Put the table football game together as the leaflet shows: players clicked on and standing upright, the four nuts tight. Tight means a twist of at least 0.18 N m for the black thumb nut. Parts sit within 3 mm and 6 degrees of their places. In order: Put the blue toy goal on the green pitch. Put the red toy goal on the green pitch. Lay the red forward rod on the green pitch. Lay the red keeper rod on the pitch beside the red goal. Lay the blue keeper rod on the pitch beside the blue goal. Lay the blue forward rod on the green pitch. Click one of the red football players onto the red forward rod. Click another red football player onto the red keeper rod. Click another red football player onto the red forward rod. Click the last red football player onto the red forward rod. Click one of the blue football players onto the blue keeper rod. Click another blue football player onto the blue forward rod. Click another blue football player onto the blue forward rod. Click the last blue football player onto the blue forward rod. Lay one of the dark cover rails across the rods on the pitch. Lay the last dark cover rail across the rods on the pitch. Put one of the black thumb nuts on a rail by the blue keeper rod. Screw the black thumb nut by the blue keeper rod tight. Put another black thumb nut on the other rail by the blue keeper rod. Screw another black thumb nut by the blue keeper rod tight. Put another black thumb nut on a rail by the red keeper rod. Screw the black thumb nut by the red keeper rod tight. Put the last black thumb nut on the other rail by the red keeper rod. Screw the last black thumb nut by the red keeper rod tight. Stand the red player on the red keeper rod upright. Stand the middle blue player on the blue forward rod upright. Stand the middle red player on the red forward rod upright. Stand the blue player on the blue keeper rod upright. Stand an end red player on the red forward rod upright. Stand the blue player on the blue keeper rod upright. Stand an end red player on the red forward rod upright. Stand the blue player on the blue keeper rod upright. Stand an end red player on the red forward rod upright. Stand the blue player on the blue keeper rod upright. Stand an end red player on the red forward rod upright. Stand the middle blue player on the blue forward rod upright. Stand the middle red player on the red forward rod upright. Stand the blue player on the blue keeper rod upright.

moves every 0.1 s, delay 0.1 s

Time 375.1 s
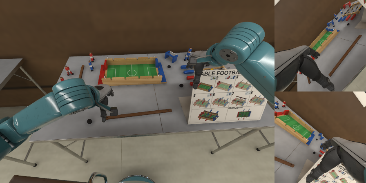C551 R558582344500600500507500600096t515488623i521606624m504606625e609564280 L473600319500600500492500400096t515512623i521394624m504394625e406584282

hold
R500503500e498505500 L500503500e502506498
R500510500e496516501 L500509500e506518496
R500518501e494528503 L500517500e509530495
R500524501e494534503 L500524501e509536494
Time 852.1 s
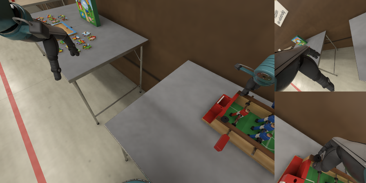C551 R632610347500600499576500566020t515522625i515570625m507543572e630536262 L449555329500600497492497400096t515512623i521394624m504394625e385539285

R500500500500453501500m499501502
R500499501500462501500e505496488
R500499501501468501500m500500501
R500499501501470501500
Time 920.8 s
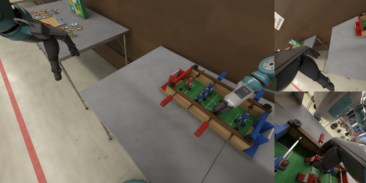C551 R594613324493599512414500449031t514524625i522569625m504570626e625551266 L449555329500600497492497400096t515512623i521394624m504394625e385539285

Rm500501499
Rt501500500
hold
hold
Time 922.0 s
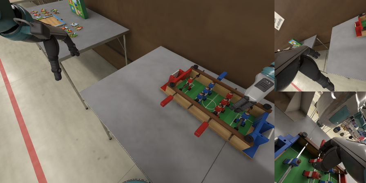C551 R610603320496600504420500440032t515523625i522570625m504571625e626547267 L449555329500600497492497400096t515512623i521394624m504394625e385539285

R531523492496493496500
R518524495
R508521497499498498500
R502513499
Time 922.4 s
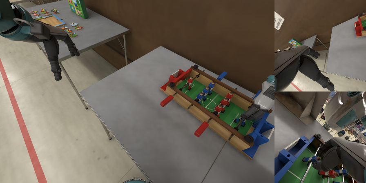C551 R620612317500600500424500435032t515523625i522570625m504571625e624549269 L449555329500600497492497400096t515512623i521394624m504394625e385539285

hold
R500500501500500500500
hold
R500500500
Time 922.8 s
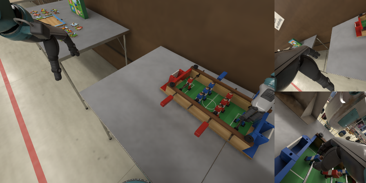C551 R620613317500600500425500434032t515523625i522570625m504571625e623549270 L449555329500600497492497400096t515512623i521394624m504394625e385539285

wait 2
Rt500506500i500496500m500496500
hold
Rt500506500i500496500m500496500
Rt500505500i500496500m500496500
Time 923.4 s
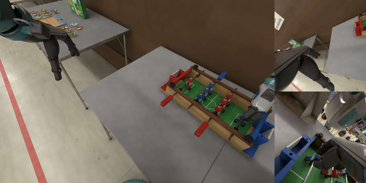C551 R620613317500600500425500434023t515529625i521566625m504567625e623549270 L449555329500600497492497400096t515512623i521394624m504394625e385539285

Rt500505500i500496500m500496500
Rt500505500i500495500m500496500
Rt500500499i500495500m500495500
Rt500502499i499500500m500499500
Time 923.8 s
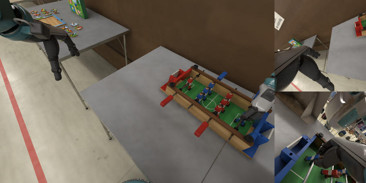C551 R620613317500600500425500434016t515531625i522562626m504562626e623549270 L449555329500600497492497400096t515512623i521394624m504394625e385539285

Rt501507498i499498499
Rt501512497i499496498m500499499
Rt501514496i500493498m500497498
Rm500496498
R500500500501501501500t501511497
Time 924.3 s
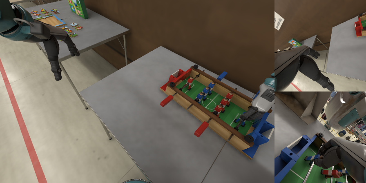C551 R620613317500600500425500434014t515534624i521562625m504563625e623549270 L449555329500600497492497400096t515512623i521394624m504394625e385539285

R501500499502504502500
R501500498503506503500
R501500498504506503500
R501500498504506503500
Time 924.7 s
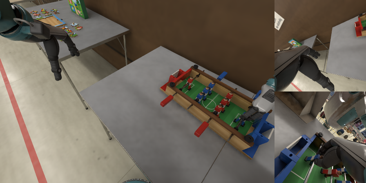C551 R620613317497600503421500439014t514533624i521561625m504563625e626549266 L449555329500600497492497400096t515512623i521394624m504394625e385539285

R501500497504506503500
R501500497504506503500
R501500498504506502500
R501499499503505502500
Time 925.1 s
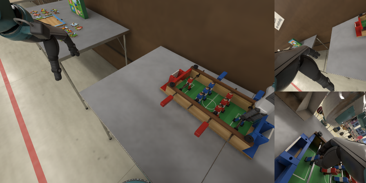C551 R620613316494599510416500446014t513533624i521561625m504564625e629549261 L449555329500600497492497400096t515512623i521394624m504394625e385539285

Rt504512496
hold
hold
hold
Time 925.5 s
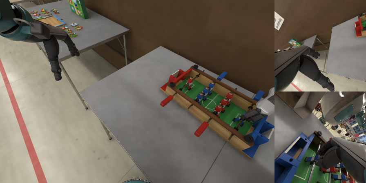C551 R620613316492599512414500448014t513533624i521561625m504564625e629549260 L449555329500600497492497400096t515512623i521394624m504394625e385539285

R500500499
Rt505512497
hold
hold
Rt503506498i500498499m500497499
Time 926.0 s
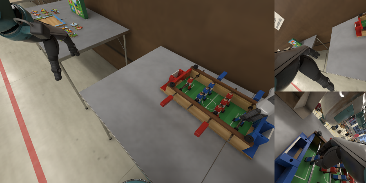C551 R620613316493599512414500448015t513533624i521561625m504564625e629549260 L449555329500600497492497400096t515512623i521394624m504394625e385539285

Rt500500499i500501500m500499500
Rt500499500m500501500
Rt500499500i500502500m500502500
Rt500498500i500502500m500503500
Rt500498500i500503500m500503500
Rt501493500i500507500m500506500
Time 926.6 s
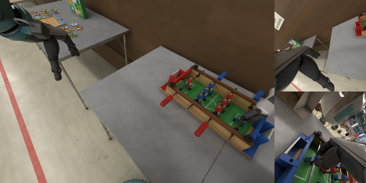C551 R620613316493599512414500449020t512530624i521563625m504567625e629549260 L449555329500600497492497400096t515512623i521394624m504394625e385539285

Rt502494500m500504500
Rm500501500
Rt502498500
hold
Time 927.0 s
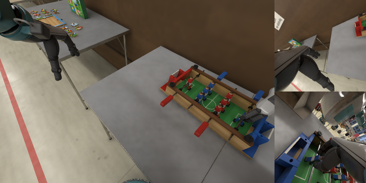C551 R620613316493599512414500449031t514524624i521570625m504571625e629549260 L449555329500600497492497400096t515512623i521394624m504394625e385539285

hold
R500493500
R500481500
R491473503499498499500
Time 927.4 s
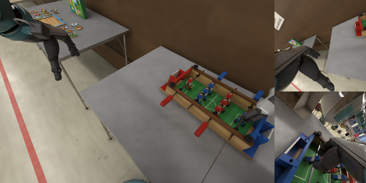C551 R620611315493599512414500449031t515524624i521570625m504570625e630548259 L449555329500600497492497400096t515512623i521394624m504394625e385539285

R477473509497496498500
R462481516495493497500
R452495520494491496500e481501533
R453510519494491496500e477506533
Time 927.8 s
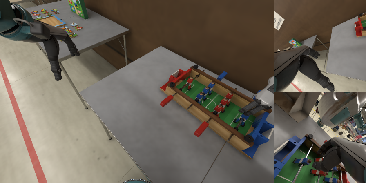C551 R609602320495600506418500442031t515524624i521570625m504570625e626547267 L449555329500600497492497400096t515512623i521394624m504394625e385539285

R462520515496492496500e478509528
R474524509497495497500
R486522505
R495517502500499500500
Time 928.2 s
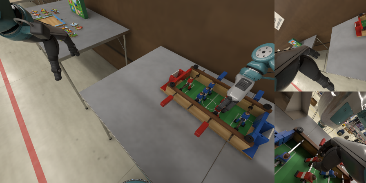C551 R595610325501600500424500435031t515524624i521570625m504570625e618551276 L449555329500600497492497400096t515512623i521394624m504394625e385539285

hold
R500502500
hold
hold
hold
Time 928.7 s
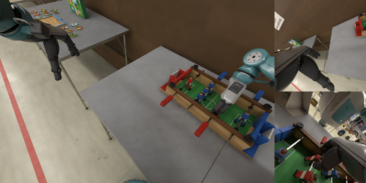C551 R594613325500600500425500434031t515524624i521570625m504570625e617552277 L449555329500600497492497400096t515512623i521394624m504394625e385539285

Rt500505500i500496500m500495500
hold
Ri500496500m500495500
Rt500504500i500496500m500495500
Rt500504500i500496500m500495500
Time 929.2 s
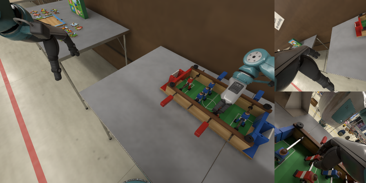C551 R594613325500600500425500434020t515529624i521565625m504564625e617552277 L449555329500600497492497400096t515512623i521394624m504394625e385539285

Ri500496500m500495500
Rt500504500i500496500m500499500
Rt500499500i500498500
Rt500504499m500497499
Rt500508497i499496498m500495498
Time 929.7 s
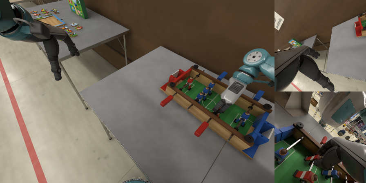C551 R594613325500600500425500434016t515531624i521562626m504561626e617552277 L449555329500600497492497400096t515512623i521394624m504394625e385539285

Rt501512497i499493498m500495498
Rt501511497
R500500500501501501500m501495498
R501500499502504502500i500494498
R501500498503506503500t501511497
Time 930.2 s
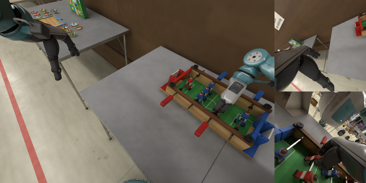C551 R594613325499600502423500436014t515532624i521561625m504561626e618552275 L449555329500600497492497400096t515512623i521394624m504394625e385539285

R501500497504506503500
R501500497504506503500
R501500498504506503500
R501500498504506503500
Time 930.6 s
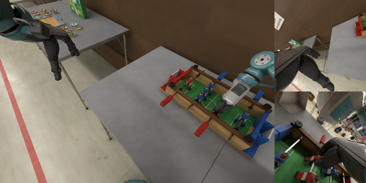C551 R594613325496600507418500442014t514532624i521560625m505561626e622552270 L449555329500600497492497400096t515512623i521394624m504394625e385539285

R501500498504506503500
R501500498503505502500
hold
Rt505512497
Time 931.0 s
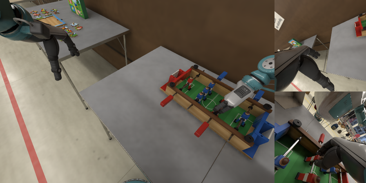C551 R594613324493599512414500448014t513532624i521560625m505562626e625552266 L449555329500600497492497400096t515512623i521394624m504394625e385539285

hold
hold
hold
Rt503506498i500498499m500497499
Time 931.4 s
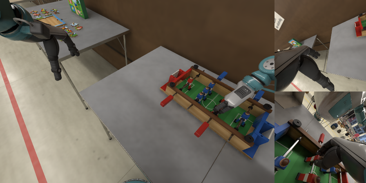C551 R594613324493599512414500448015t513531624i521560625m505562626e625552266 L449555329500600497492497400096t515512623i521394624m504394625e385539285

Rt499500500i500499500m500499500
Rt500499500i500501500m500501500
Rt500499500i500502500m500502500
Rt501498500i500503500m500502500
Rt501497500i500503500m500503500
Rt501494500i500507500m500507499
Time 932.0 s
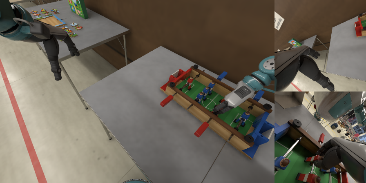C551 R594613324493599512414500449020t513529624i521562625m505564626e625552266 L449555329500600497492497400096t515512623i521394624m504394625e385539285

Rt501495500i500507500
Rt501497500
Rt501499500
hold
